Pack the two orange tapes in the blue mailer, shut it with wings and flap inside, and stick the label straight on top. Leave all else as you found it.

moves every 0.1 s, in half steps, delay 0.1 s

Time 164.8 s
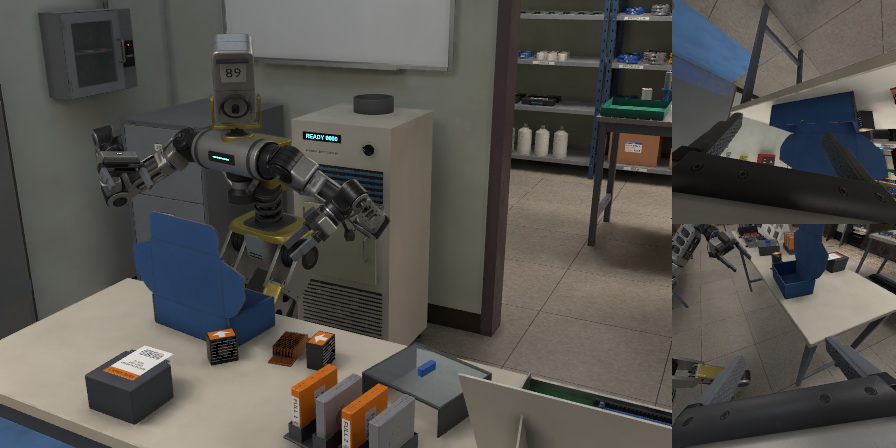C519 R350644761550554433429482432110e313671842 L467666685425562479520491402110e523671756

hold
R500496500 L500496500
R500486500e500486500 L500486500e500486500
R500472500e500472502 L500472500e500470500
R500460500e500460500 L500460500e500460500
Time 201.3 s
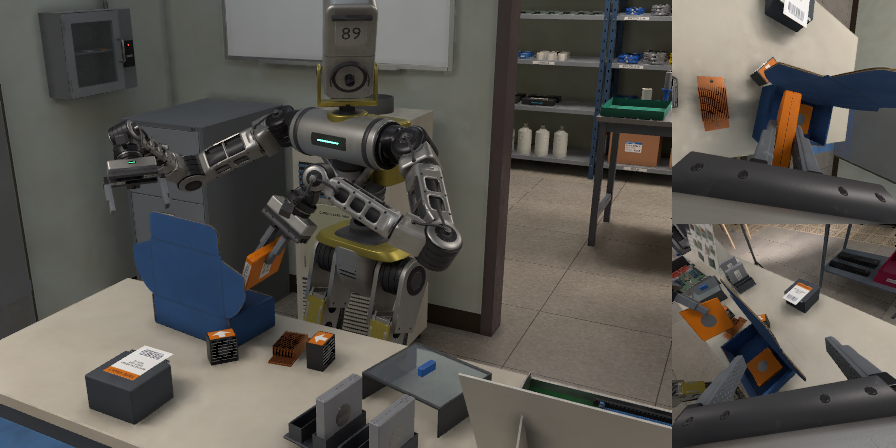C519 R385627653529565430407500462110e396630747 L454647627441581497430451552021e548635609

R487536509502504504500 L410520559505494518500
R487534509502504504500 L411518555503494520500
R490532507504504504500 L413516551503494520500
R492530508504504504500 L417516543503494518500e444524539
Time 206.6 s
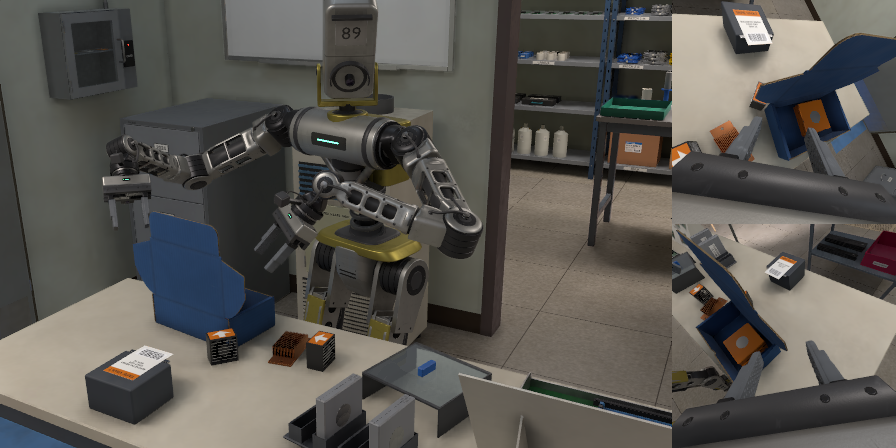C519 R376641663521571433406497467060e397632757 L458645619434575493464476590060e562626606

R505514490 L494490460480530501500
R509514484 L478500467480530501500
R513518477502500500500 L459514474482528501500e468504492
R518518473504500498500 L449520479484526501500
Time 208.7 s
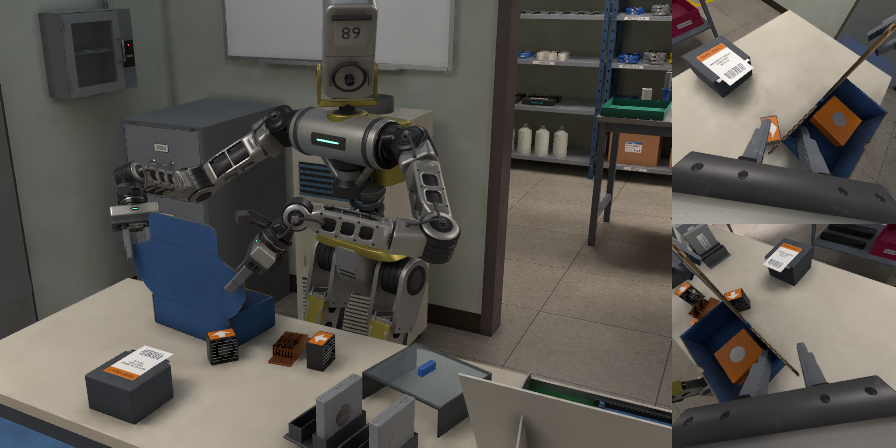C519 R383655650521573435405500470029e400639748 L440655608432573500501500600029e549629606

R530504504500508500500 L494502530500492500490
R520504503500516500500 L497504524500484500490
R516500501500524500500 L497502520500476500500
R512498501500532500500 L497500514500468500500
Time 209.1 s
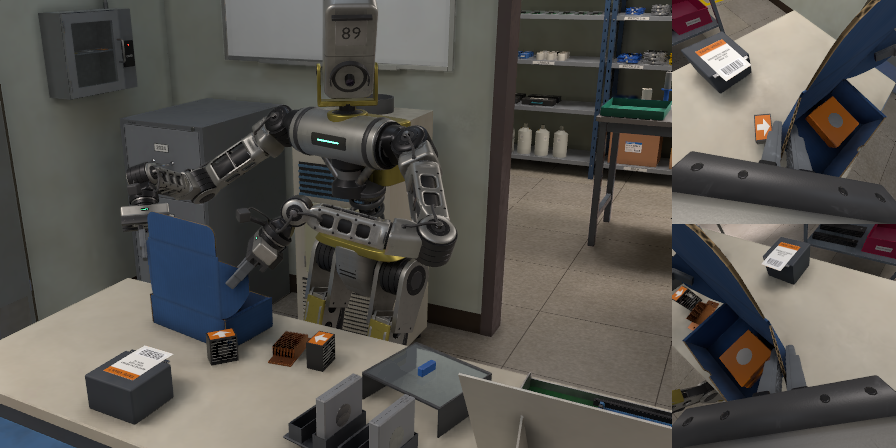C519 R388656651515573433403500477007e402641751 L440656613432573495492500600008e547631606

R508500500500536500500 L498498508500464500500
R506500500500536500500 L498498506500464500500
R506500500500536500500 L498498506500462500500
R508500500500538500500 L498500508500462500500
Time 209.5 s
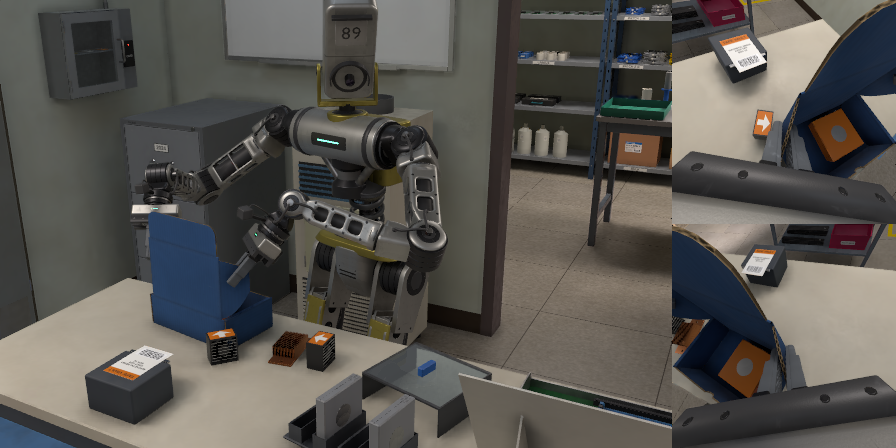C519 R390656651498573432400500502007e403643754 L439656614435573478468501595008e542635608

R506500500500538500500 L498498508500462500500
R504498498500538498500 L498498506500464500500
R504498500500536498500 L498496504500464502500
R502496502500524500512 L504494500500476500512e474502506
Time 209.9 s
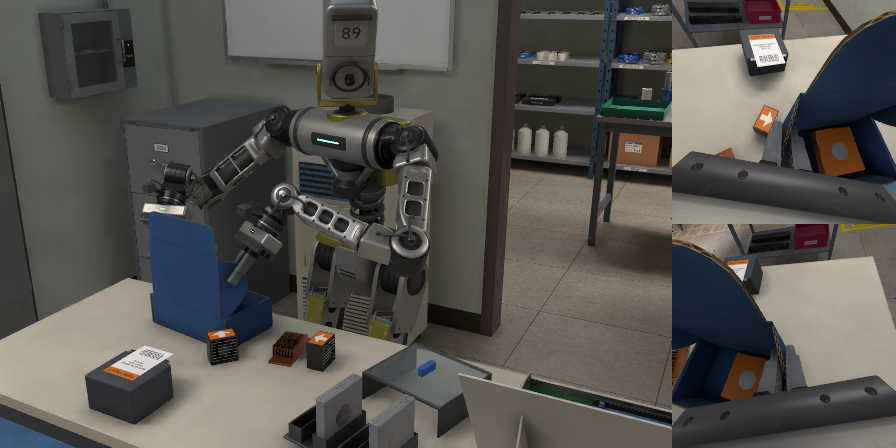C519 R391656651480573435404500529007e406646752 L439656616444573461444500583008e533639612

R496492508500506502500 L510492497500494500500
R485490511500488500519 L515490489500512500519
R479488515502474500500e487482525 L519488485500526500500
R477484519502466500511e484478527 L523486483500534500511
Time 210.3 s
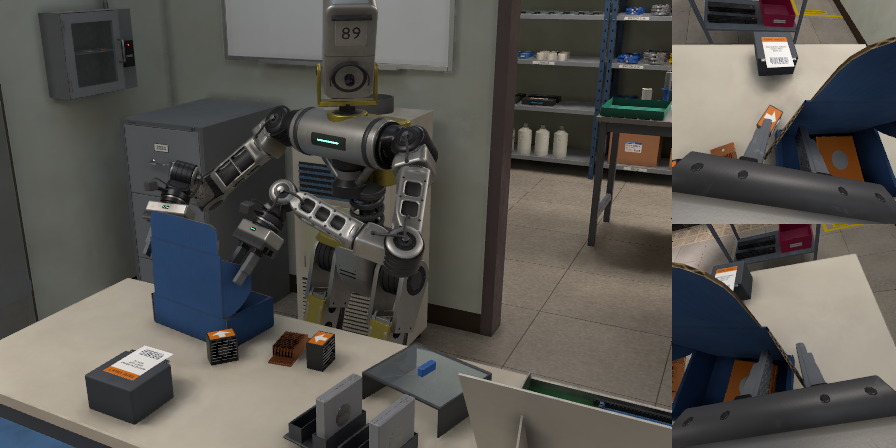C519 R390655652476573436406500535038e406646752 L441655615446573458439500579038e533638611

R479480521500464500500 L527482486500536500500
R481476521500462500497 L527476490500536500496
R483472523500462500500 L526470494500538500500
R485468525500464500496 L528468494500538500496
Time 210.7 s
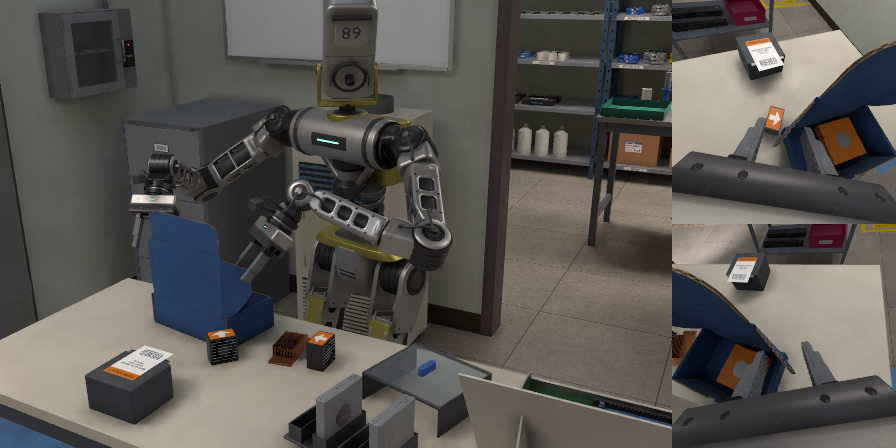C519 R385651656494573432400500509046e402640758 L446651612437573473461500592045e547633607

R489468525500464500500 L530468494500536500500
R489474521498464500497 L524474495500536502500
R487484515494464500500 L516484493498536504500
R488496507488466501500 L509498490497534510496
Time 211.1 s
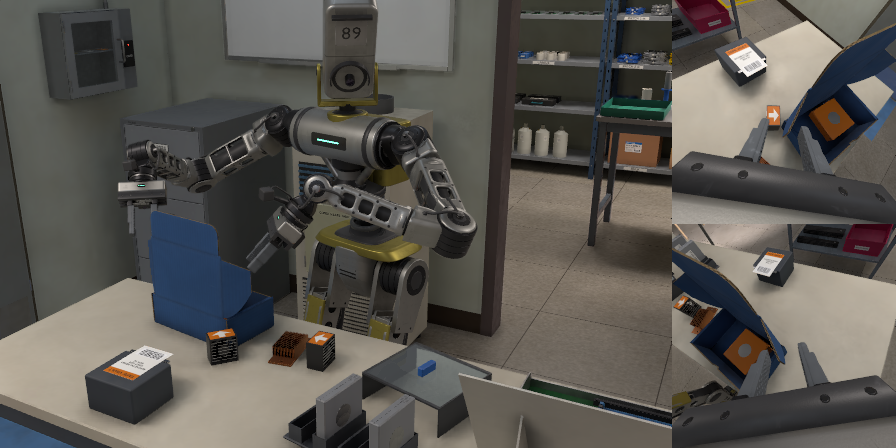C519 R382644662512573433402500482039e399635759 L452644611432573492488500599041e558626605

R490508497484466501500 L503508490495534514500
R490516493484466501496 L499514488495534516500
R488514493484468501500 L497516486495532516500
R488516493484468501500 L497516488493532516495
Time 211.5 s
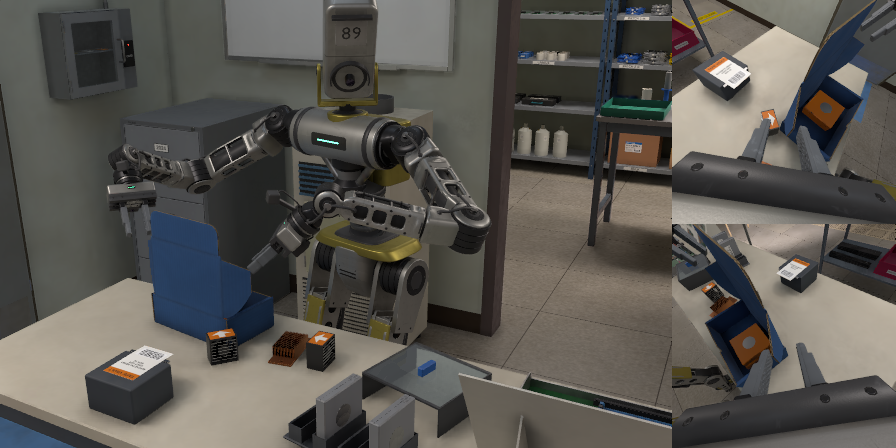C519 R380645662530566431410496457035e399636757 L453645608425566508514503599037e564625607

R490516493484466501500 L497516490493534516500
R490516493484466501496 L497516488493534516500
R488516495484468501500 L499516488495532516500
R490516495484468501500 L501514490495532516496
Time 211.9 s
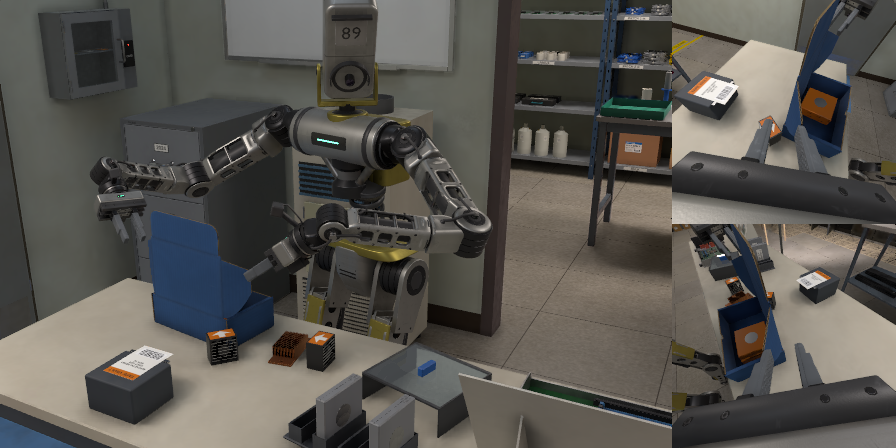C519 R377648661547557433423489437031e398636749 L452648606422558524537511592032e565628608

R490516495484470501500 L501514490493532516500
R492514498488474501500 L499512490493526514500e480512501
R494508500492482502500 L500510496495518510500
R496504500494490502497 L500504498498510506500
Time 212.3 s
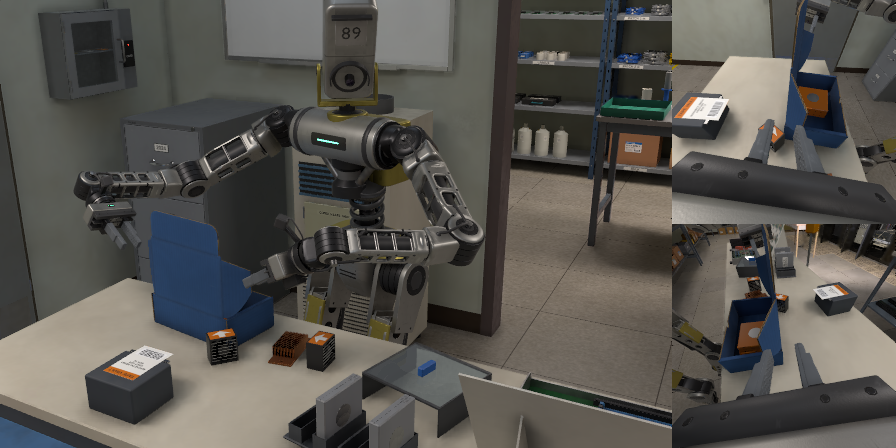C519 R375651660561550439439481423031e397632739 L452651603423550540554519582028e561632609

hold
hold
hold
hold
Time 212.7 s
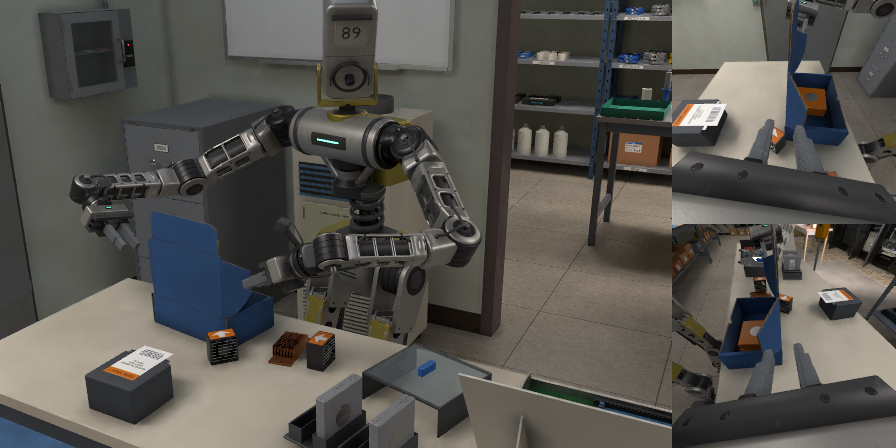C519 R375652660564549440442479421028e397630736 L452652603424548543558521579028e560632609

hold
R508500496 L494502506
R516500493500502500500 L485502513500502500500
R529500486498502502500 L471500524498502500500
R539500480498502502504 L460500532496502502504
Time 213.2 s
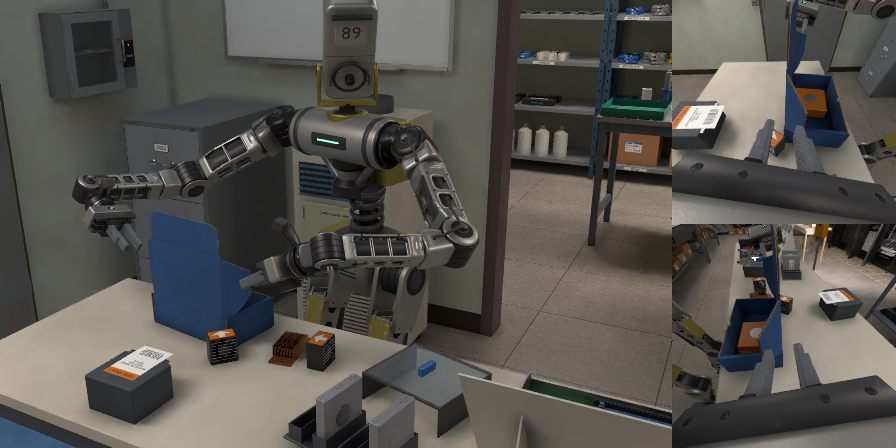C519 R377652659563549440442479422028e398632737 L450652605424549543558521579028e559633609

R547500479498502502500 L456498538
R549500477498502500506 L458500542500502502505
R549502477498500500500 L462500542
R549504479498500502500 L466504542498500502503
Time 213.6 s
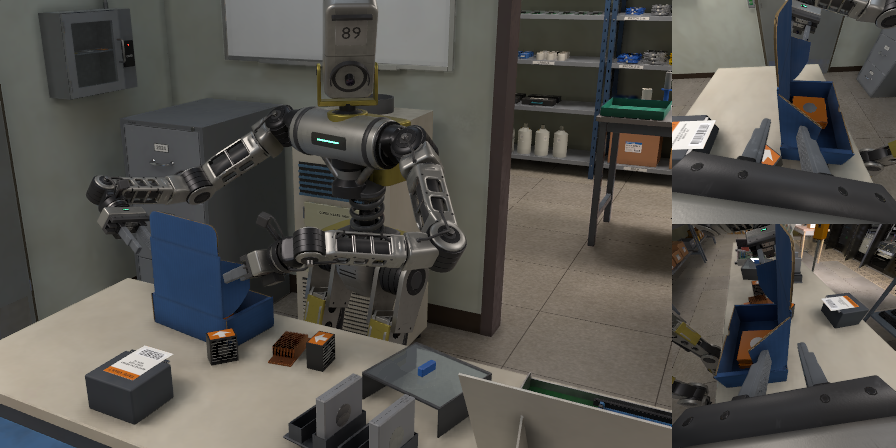C519 R387652654562549438441477423038e400638741 L441652613424548543559523577037e552635609

R547508491494500506500e519532517 L480508543492498506500
R544510507485500509500 L495510544485498509500
R543516524479498515500 L516514543479500515500
R540522536475498521503 L526520544475500521500e553506513
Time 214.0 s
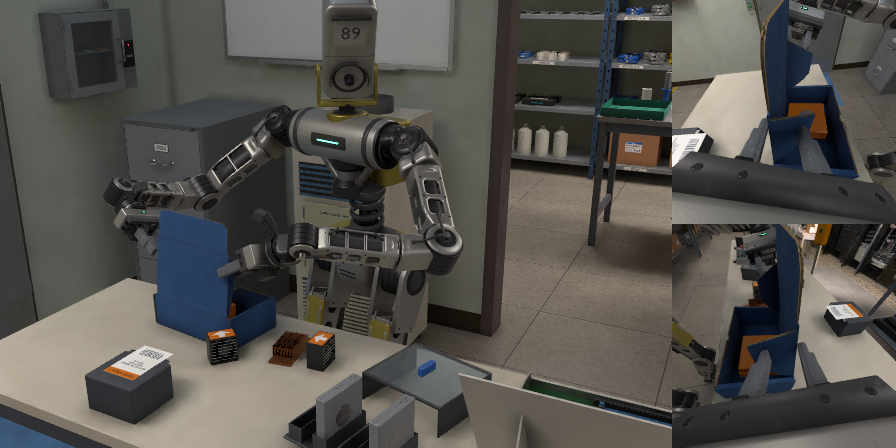C519 R396653654559547434442467425038e404644745 L438654622421548539557532575041e551637610

R536530538471498522500 L530528542473500522500
R534538536471498522500 L530534540471500522497
R530544534473500522500 L526542536471500522509
R526546528473500520500 L522544529471500522500
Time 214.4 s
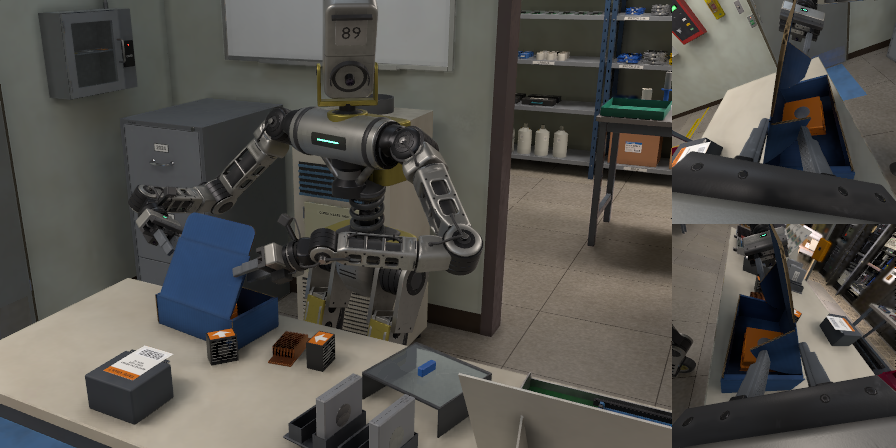C519 R403659662552541425450443435041e412651761 L444659631414541529549557566041e563639614

R523540519477498517500 L513542523471500520500
R519530511483498513500 L501534516473500518490
R518516501492498508500 L491522510477502515500
R510506495 L488510503481502511490
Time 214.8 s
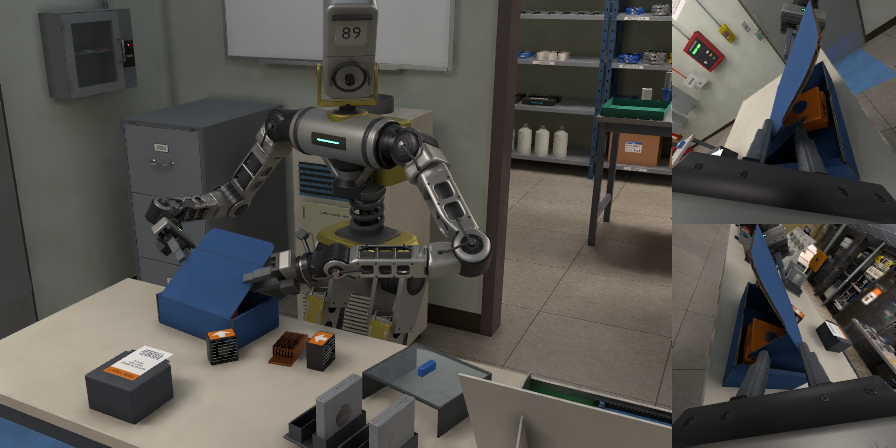C519 R408667666547535419457429444041e421657770 L447666635407531521538577551031e569643619

R504502496 L486500495488500507490
L488496493492500506478
L491492489494500504500
R498500500 L494498492498500500500
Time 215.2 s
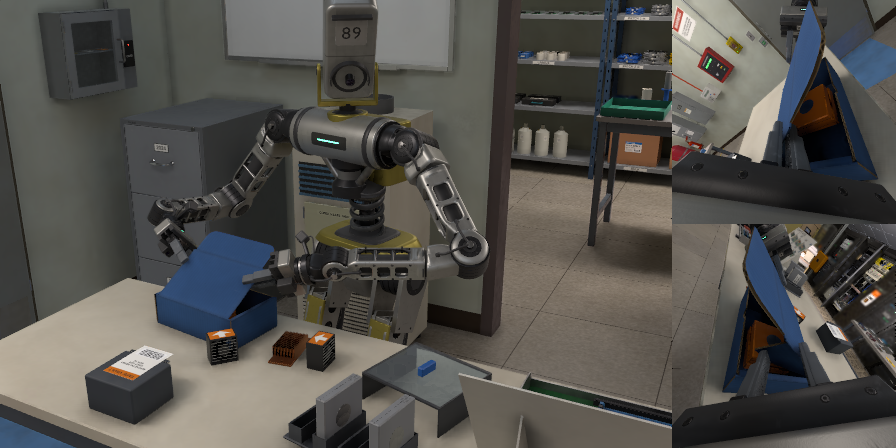C519 R409667666547535419458428445041e422657770 L445665635406527519533584543006e568644620

R488496507502502498500 L494498492500500502500
R475492517506506496492 L494498492500498502500
R461478524510512493500
R458466526515518489482
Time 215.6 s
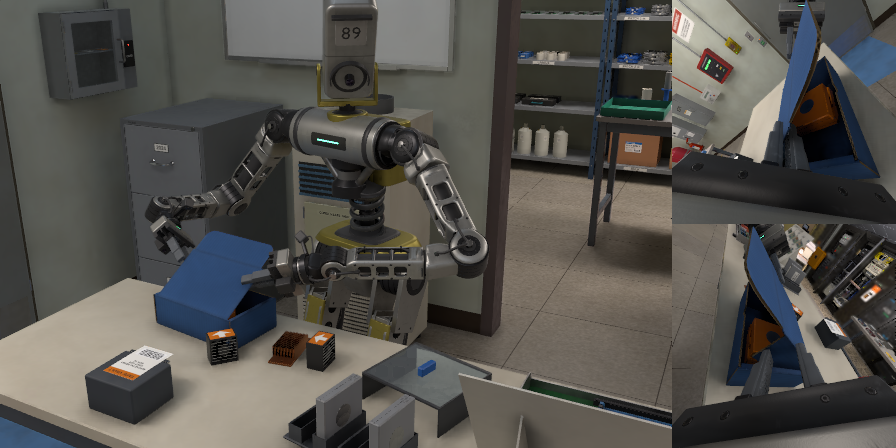C519 R405665668546536419455431444033e421656771 L444664634406528519533584542005e568643619

R467456516519522485500e481476519
R486452505521524483485e481476515
R502452496523526483500e479476513
R519458489523526483500e479476509
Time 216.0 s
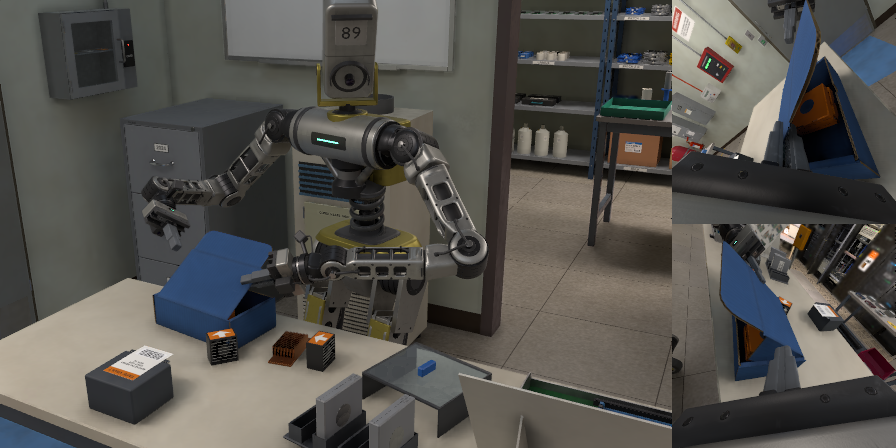C519 R400655671536544418438445444000e417651775 L444664633406528518533584542005e568644619

R539466482521524483500
R555472477521524483500
R570480472523526481500
R578482468523526481500
